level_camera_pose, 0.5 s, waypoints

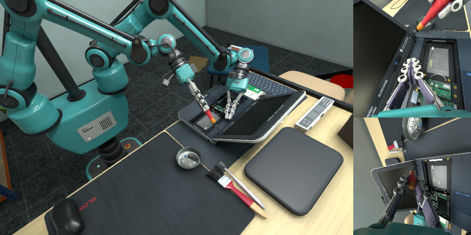R 47 479 518, 46 72 -52, -12 62 77, 20. L 152 569 544, -34 57 -75, -91 0 42, 0. Camera 620, -8 71 70, 99 11 0
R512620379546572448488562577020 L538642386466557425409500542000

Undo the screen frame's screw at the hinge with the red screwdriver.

R511621379546572448414551494000 L538643386466557426409500542000
